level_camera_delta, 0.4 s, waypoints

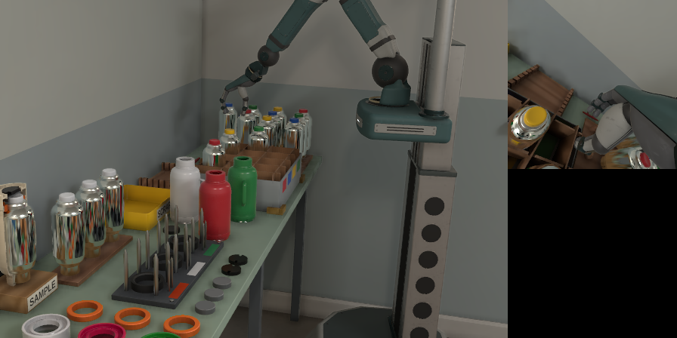R -54 451 2334, -2 100 0, -90 -2 43, 52, tips 15 13 124, 24 80 126, 7 81 125. Base. Camera 689, 1 27 96, 100 -4 0

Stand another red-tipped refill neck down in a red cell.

R527500651500528500499t500500500i500500500m500500500 B500500500
